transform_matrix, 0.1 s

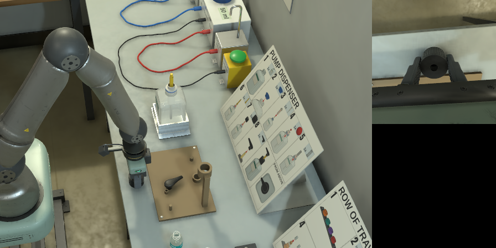R 388 50 22, 0 0 -100, -1 100 0, 44. Base. Camera 261 -1044 1529, 16 64 -75, 98 -21 3
matrix: -1.000 -0.012 0.002 0.388 -0.012 1.000 0.001 0.050 -0.002 0.001 -1.000 0.022; gripper: 0.044
base: 0.000 0.000 0.000

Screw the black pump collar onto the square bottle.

matrix: -0.999 -0.038 0.002 0.388 -0.038 0.999 0.002 0.050 -0.002 0.001 -1.000 0.034; gripper: 0.034
